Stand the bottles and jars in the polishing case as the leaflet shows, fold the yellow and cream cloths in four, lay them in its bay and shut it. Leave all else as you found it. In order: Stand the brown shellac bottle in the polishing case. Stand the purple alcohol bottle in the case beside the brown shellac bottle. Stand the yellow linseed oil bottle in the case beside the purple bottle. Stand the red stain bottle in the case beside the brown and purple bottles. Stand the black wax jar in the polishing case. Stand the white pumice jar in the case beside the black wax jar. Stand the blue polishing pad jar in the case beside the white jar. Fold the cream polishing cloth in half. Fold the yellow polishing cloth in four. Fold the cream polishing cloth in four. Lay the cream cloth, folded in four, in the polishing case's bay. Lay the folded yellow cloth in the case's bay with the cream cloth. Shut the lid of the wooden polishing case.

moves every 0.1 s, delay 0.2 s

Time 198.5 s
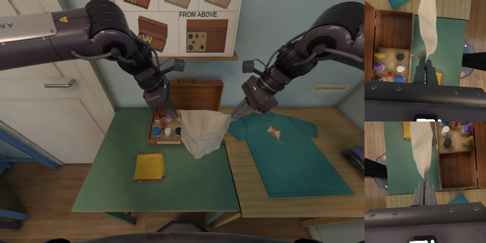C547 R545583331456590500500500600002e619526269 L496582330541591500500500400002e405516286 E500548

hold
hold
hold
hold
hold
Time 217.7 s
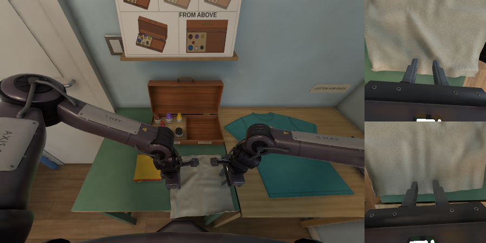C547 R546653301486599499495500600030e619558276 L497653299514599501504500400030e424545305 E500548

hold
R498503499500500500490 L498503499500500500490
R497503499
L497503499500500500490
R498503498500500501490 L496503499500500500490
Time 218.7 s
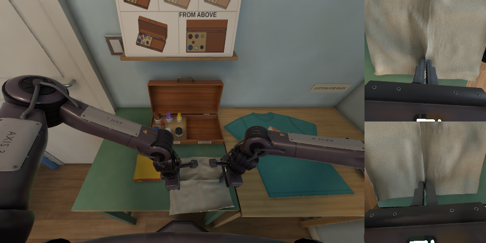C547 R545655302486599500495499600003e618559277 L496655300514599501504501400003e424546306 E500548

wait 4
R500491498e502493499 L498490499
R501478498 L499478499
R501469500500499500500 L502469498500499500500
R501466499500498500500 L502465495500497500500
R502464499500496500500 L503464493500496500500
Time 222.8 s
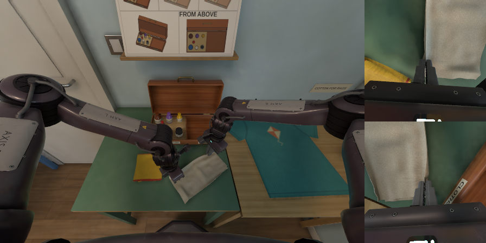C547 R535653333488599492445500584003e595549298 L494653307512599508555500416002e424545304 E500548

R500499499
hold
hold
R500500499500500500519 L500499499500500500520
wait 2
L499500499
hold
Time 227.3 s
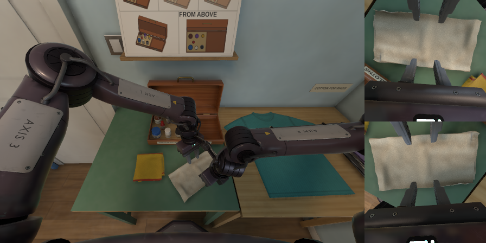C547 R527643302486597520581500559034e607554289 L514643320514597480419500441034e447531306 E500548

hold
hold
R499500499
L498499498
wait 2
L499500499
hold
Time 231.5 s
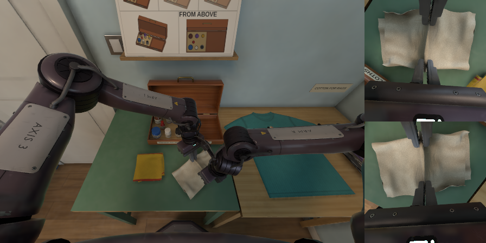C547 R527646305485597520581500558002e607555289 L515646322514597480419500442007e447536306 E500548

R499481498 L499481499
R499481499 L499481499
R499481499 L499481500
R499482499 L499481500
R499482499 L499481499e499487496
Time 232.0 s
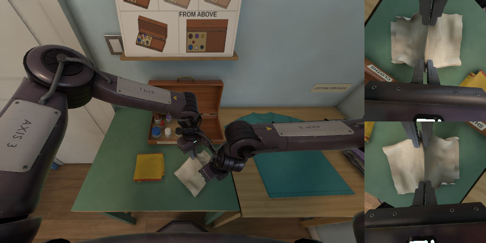C547 R527638305485597520581500558002e607552289 L515638321514597480419500442007e446531306 E500548

R499481499 L499481499
R499481499e497482501 L498481498
R499481499e497476500 L499481499
R499482499e499481498 L499481499
R499484499 L499484499
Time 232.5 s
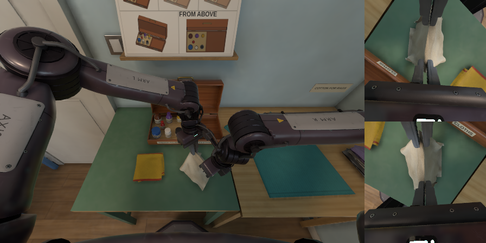C547 R527628305486597520581500558002e607545289 L514628321514597480419500442007e444525304 E500548

R499490499 L499490499
hold
R499499499
hold
hold
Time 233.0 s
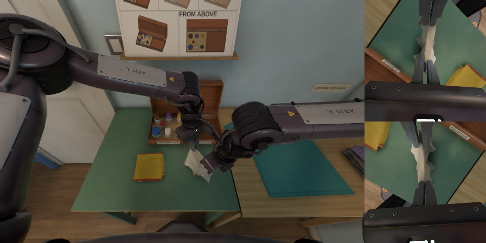C547 R527622305486597520581500558002e607539288 L515621321514597480419500442007e443521302 E500548

hold
hold
hold
hold
hold
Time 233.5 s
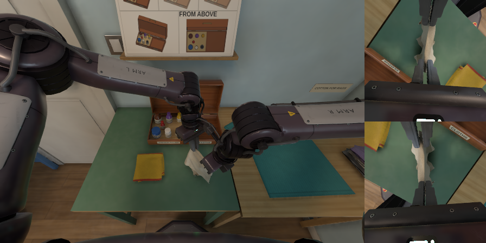C547 R527621305486597520581500558002e607539288 L515621321514597480419500442007e443521302 E500548

hold
hold
hold
hold
hold
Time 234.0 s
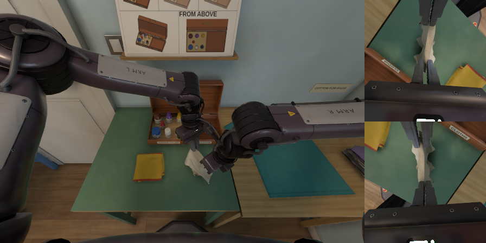C547 R527621305486597520581500558002e607539288 L515622321514597480419500442007e443521302 E500548

hold
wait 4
R500499500501497500500 L498497499501497501500
R501498501503495502500 L498495499502494502500
R502498503505492504500 L497492499504491502500
R502498504506489505500 L497491499505489503500
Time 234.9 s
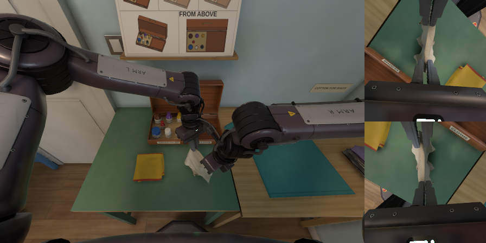C547 R527621305485597520580500560002e608539288 L514621321514597481420500440007e443521302 E500548

R502498504506487505500 L496491498505488504500
R502499505506487506500 L496491498504488505500
R501499506505488506500 L496492498504488505500
R501499505505488506500 L497492497504488505500
R500500505505487506500 L497493497503487505500
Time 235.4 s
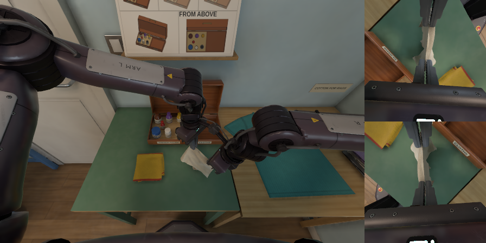C547 R528621308471592526566500575002e619544276 L513617321510599491434500425003e441518301 E500548

R500500505504487506500 L497494497503487505490
R500500504504487507500 L498494496503488505500
R500501504504487507500 L498494495503488505500e510495498
R499501503503487506500 L498494494502487505500e511495498
R498500501502487506500 L498495493502487505500e511497498
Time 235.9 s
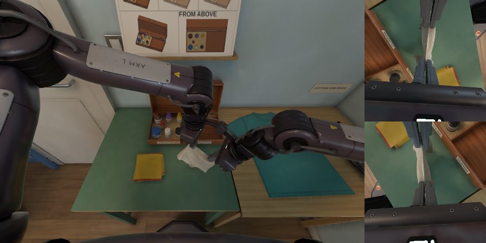C547 R529621311454586524547500588002e626548263 L512613320501600499453500412003e444516300 E500548

R498500500502487507500 L497495491502487505500e511498498
R497500499502487507500 L497495490502487505500e511498498
R496500497502486507500 L498495489501487505500e513494496
R496501496501487506500 L498495488500487505500e516491493
R496501495501487506500 L498495487500486505500e515493494
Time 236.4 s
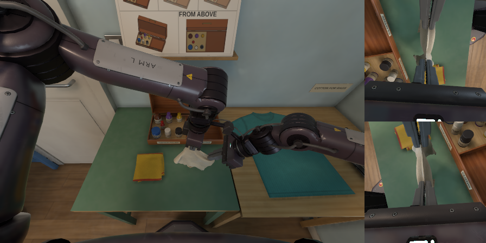C547 R528622313439578515523500597002e628550258 L511611317492600502477500403003e449513299 E500548

R495501493501487506500 L498496486501486505500e514494494
R495501492500487506500 L498497485500487505500e514493493
R495501491499486506500 L498497484500487505500e513495494
R494501490499486506500 L499497484500487505500e513495495
R494502490500487506500 L499497484499487504500e512494494
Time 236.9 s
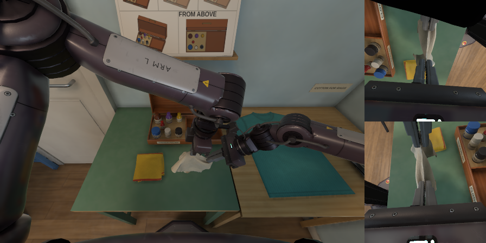C547 R526622310428569499498500600002e628551260 L511609310482598500502500400003e456509295 E500548

R495501491500490505500 L498498486499489503500e509497496
R496501493499492503500 L498498489499492503500
R497500496 L499498494
R499500498 L499499498500499500500
hold
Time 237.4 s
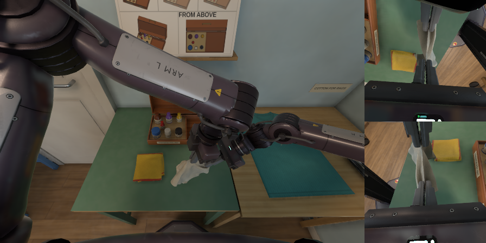C547 R523623306423562481476500597002e625552265 L511608302475597494524500403003e461507293 E500548

hold
hold
hold
R499500499
hold
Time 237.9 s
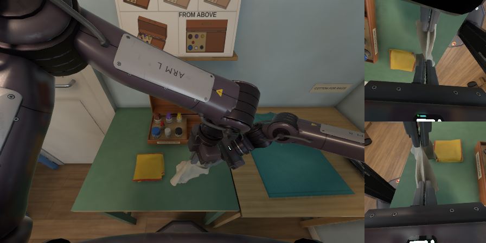C547 R523624305424562481476500597002e625552265 L511608302475597493525500403003e461507293 E500548

hold
hold
hold
hold
hold
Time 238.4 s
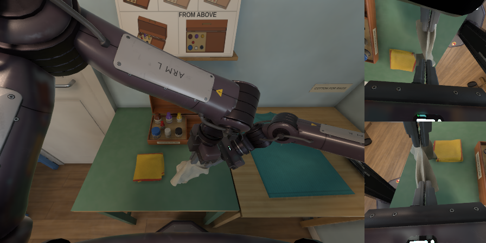C547 R523624305424562481476500597002e625552265 L511608302475597493525500403003e461507293 E500548

hold
hold
hold
hold
R502497500501500496500 L499499500501501497500
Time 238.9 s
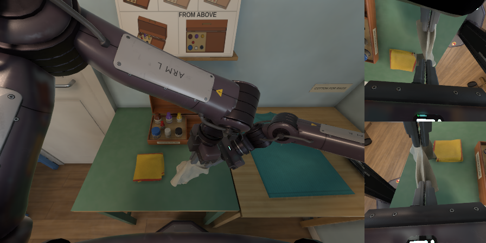C547 R523624305424562481476500597002e625552265 L511608302475597493525500403003e461507293 E500548

R506494502502501493500 L499499501502502493500
R508489504503503489500 L499499503502503489500
R509485505504504486500 L500498504503503486500
R509483505503504485500 L500497504503503484500
R508482504502503486500 L500497505503504484500
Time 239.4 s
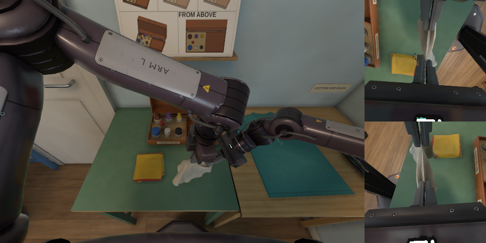C547 R526621306429569484478500598002e625550264 L511608303484599496522500402003e454507294 E500548

R506481503502503487500 L501497505503504484500
R504480503502503489500e494484509 L501496504503503484500
R503480502501503491500 L501496504503503484500
R501480502501503492500 L500496504502503484500e462511496
R499480502501502494500 L500496503502503484500e463513495
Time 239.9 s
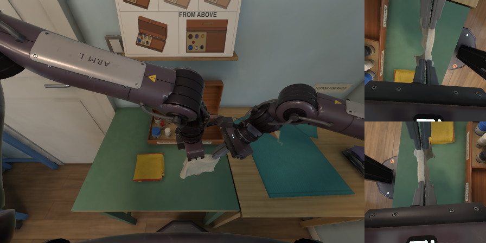C547 R531611309448585492485500599002e624543267 L512607306514599502515500401003e432510296 E500548

R498480501501502495500 L500496503502502484500e463516494
R497481501500502495500 L501496504502502484500e464519494
R495481502500502495500 L501495504502502483500e465521492
R493481502500502496500 L500494503501502483500e467520489
R492481501501502496500 L500494503501503484500e470522489
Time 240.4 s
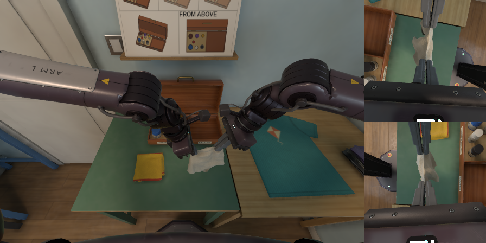C547 R531600311458591496490500600002e621536271 L513605309543590505510500401003e412518293 E500548

R492481501501502497500 L501493502501503484500e472524489
R492482501500502497500 L501493502501502484500e475523488
R491484501500502498500e489485508 L501493503501501484500e477522487
R490485501500502499500e489483505 L501493503501501484500e481522488
R492488500500501499500e491487504 L500494501501501487500e486517490
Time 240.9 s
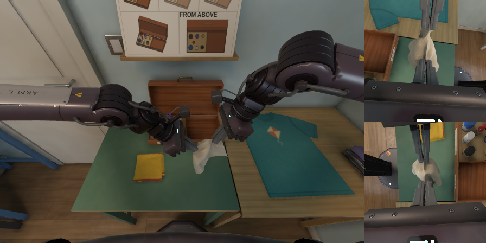C547 R527590312465594498494500600002e616529276 L514601311569572504506500400003e396530286 E500548

R494491500 L500496500501501491522
L501497499500501495500
R500498499
hold
R500499499 L500500499
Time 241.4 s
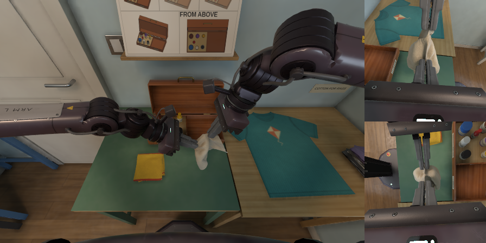C547 R524585313467594498496500600002e613523278 L514599312583556503504500400003e389538281 E500548

hold
L499500499500500500520
L498499499
R500498499 L497498499500500499511
R500489498 L495497499501499497500
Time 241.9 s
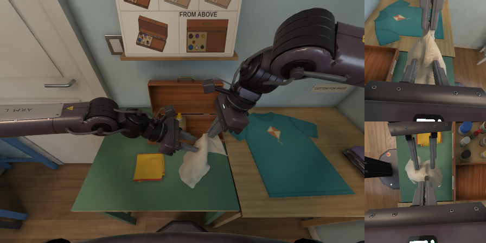C547 R524585313466594498496500600002e613523277 L514599312583556503504500400039e389538281 E500548

R499479498500501501500e498488495 L491497498501499493500
R498473498e496481492 L485496498501499489500
R497471499500501501500e495483494 L482496498501499486500
R497471499e494482493 L482501499501499484500
R498471499e494481491 L484507499501500483500
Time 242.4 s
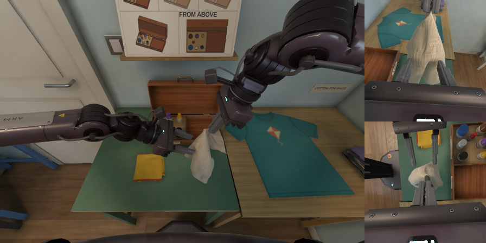C547 R523577313465594499497500600002e612519275 L509598312588547505505500400050e383542275 E500548

R499471499500501501500e493480489 L485511500501499483500
R499471499e494482490 L486514500501499483500
R499471499500501501500e493483492 L486516499501499483500
R499472499e492482490 L486515499501498483500
R499474499500501501500e492485491 L486514499501498484500
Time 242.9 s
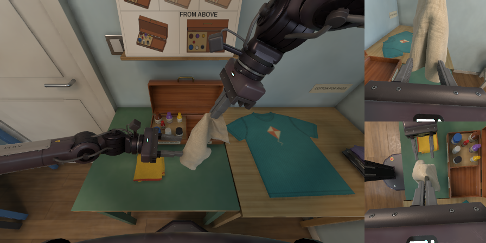C547 R522561313464593500498500600002e609509269 L501602313598518507507500400050e378553266 E500548

R499478499e493490495 L488513499501499485500
R500487499 L491510499501500488500
L494506499501500492500
L498503499
hold
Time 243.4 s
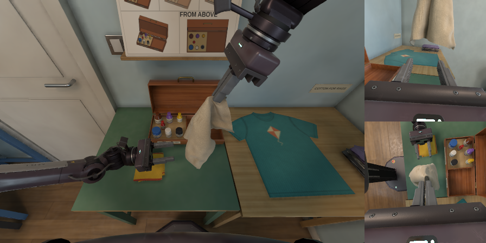C547 R522549313463593500500500600002e606502266 L494610313599489509509500400050e380564267 E500548

hold
L500499499
hold
hold
R501500499 L501499499
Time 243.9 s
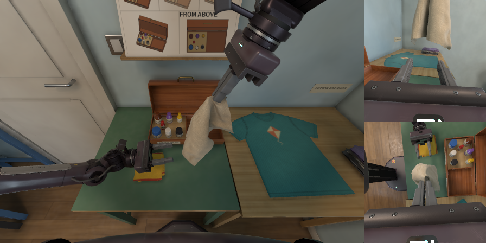C547 R522549313463593500500500600002e606502265 L493611312599486509509500400050e380565267 E500548

R502500499 L502499499
hold
hold
hold
hold
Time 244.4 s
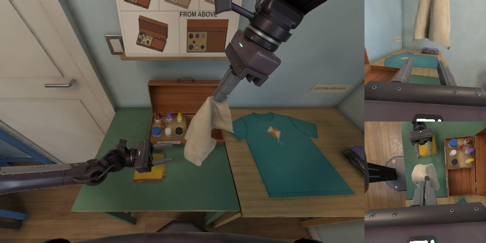C547 R522549313463593500500500600002e606502265 L493610313599486509509500400050e381565267 E500548

hold
hold
hold
hold
hold
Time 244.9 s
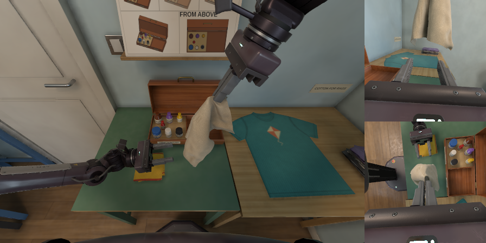C547 R522549313463593500500500600002e606502265 L493610312599486509509500400050e381565267 E500548

hold
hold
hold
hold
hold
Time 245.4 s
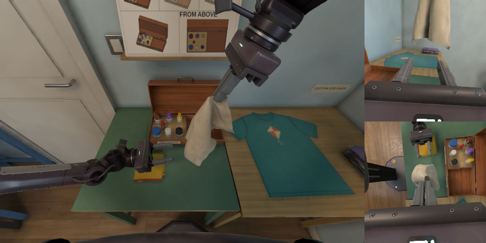C547 R522549313463593500500500600002e606502265 L493610312599486509509500400050e381565267 E500548

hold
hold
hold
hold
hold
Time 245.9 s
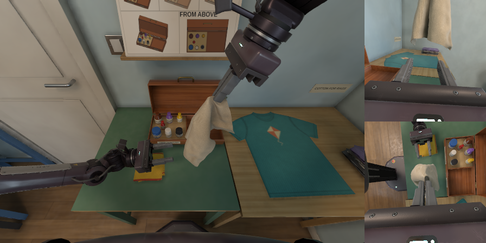C547 R522549313463593500500500600002e606502265 L493610312599486509509500400050e381565267 E500548

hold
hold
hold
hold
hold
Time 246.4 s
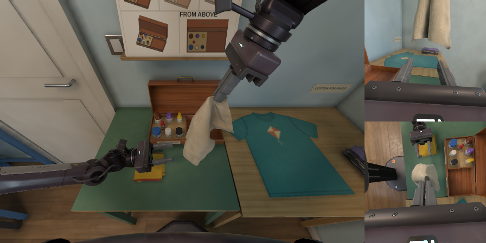C547 R522549313463593500500500600002e606502265 L493610312599486509509500400050e381565267 E500548

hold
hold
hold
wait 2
R501495498 L505497502500500497494
R501491498 L510495505500500494500
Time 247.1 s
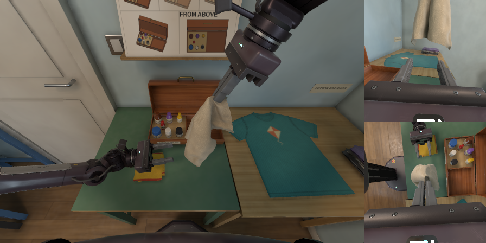C547 R522549313463593500500500600002e606502265 L493610312599486509509500400050e381565267 E500548

R500490499 L514493508501501491500
R500490499 L518491510501501489500
R500490499 L521490511501502487500
R501491499e496492495 L521489512501502486500
R501495498e497494495 L520489511501501487500
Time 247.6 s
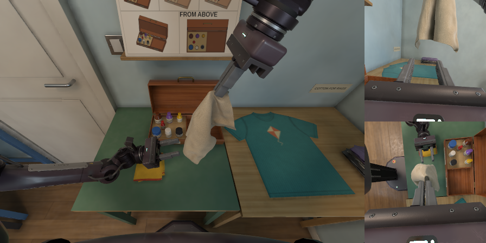C547 R522545313463593500500500600002e605500265 L500607317595471507507500400044e386573273 E500548

L518491510501501488500
L514493507500501491500
R500499499 L509495505500500494500
hold
L500499500500500499500
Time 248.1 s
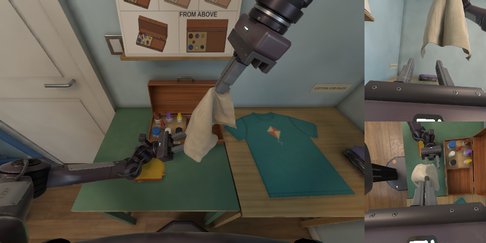C547 R522543313463593500500500600002e604498263 L509603323587451504504500400044e399588278 E500548

L500499499
hold
hold
hold
hold
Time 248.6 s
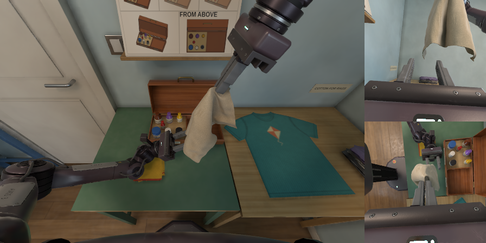C547 R522543313463593500500500600002e604498263 L510602323586450504504500400044e401590279 E500548

hold
hold
hold
hold
hold
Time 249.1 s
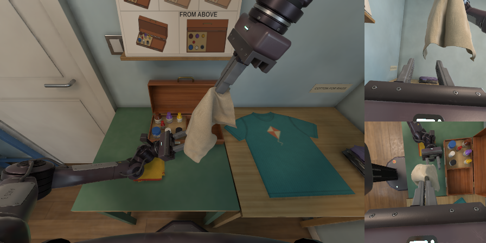C547 R522543313463593500500500600002e604498263 L510602323586450504504500400044e401590279 E500548

hold
L507495499
L514491500e508497509
L518490501
L518490501
L518489500
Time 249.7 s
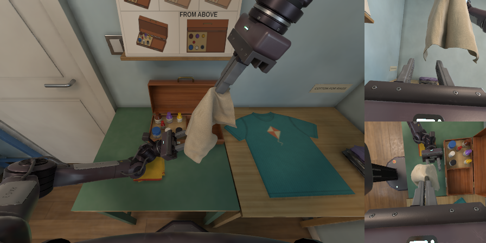C547 R522543313463593500500500600002e604498263 L513601324586450504504500400044e403589280 E500548

L517489500
L516490500
L514492501
L508495500
hold
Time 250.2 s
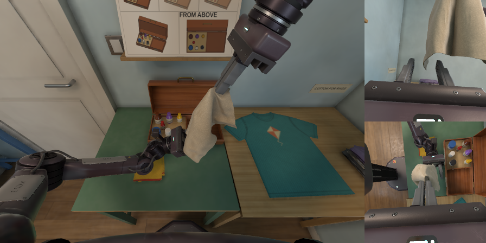C547 R522543313463593500500500600002e604498263 L522596324586450504504500400044e407589284 E500548

hold
L499499499500500500478
hold
hold
hold
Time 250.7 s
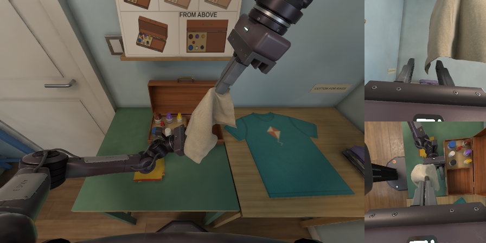C547 R522543313463593500500500600002e604498263 L525594325586450504504500400044e408589285 E500548

L500500498
hold
hold
L500499499500500500478
hold
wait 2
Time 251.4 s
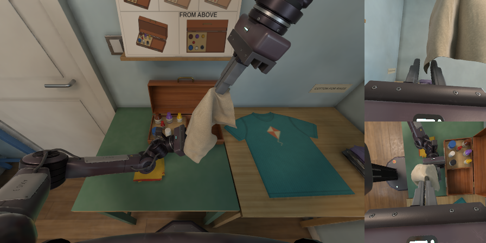C547 R522543313463593500500500600002e604498263 L525595325586450504504500400022e408589285 E500548

hold
hold
hold
hold
L500499499
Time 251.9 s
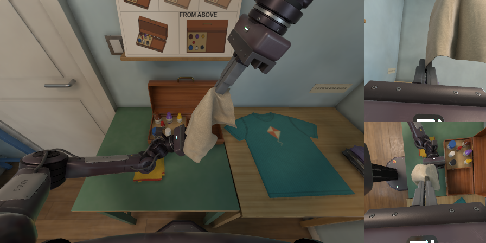C547 R522543313463593500500500600002e604498263 L525594325586450504504500400002e408589285 E500548

hold
hold
hold
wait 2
R504504500500501500500 L497499500501501504500
R509509502500502500500 L494498502501502508500
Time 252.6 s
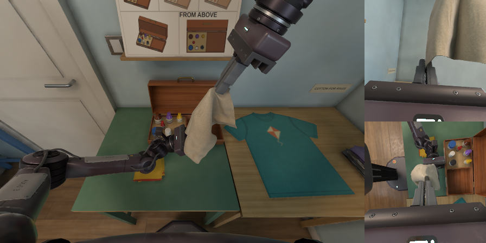C547 R522543313463593500500500600002e604498263 L525594325586450504504500400002e408589285 E500548

R511511502500502501500 L490498504500503513500
R513512502500503501500 L488499505500503516500e480464505
R515514503500503501500 L486498505501504517500e481460504
R516515504500503501500 L486498505501504518500
R517516504501504500500 L486498506501504518500
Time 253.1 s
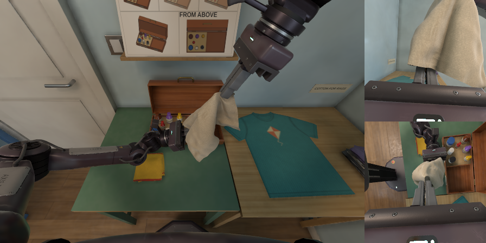C547 R527548314462592501503500600002e608502262 L521594327594466500500501400002e400577287 E500548

R517518504501504500500 L485499506501504518500
R517517504500504501500 L484498505501504518500
R517517504500504501500 L485498505501504518500
R516518505500504500500 L488498506502504518500
R515519505500504500500 L491497507502504518500
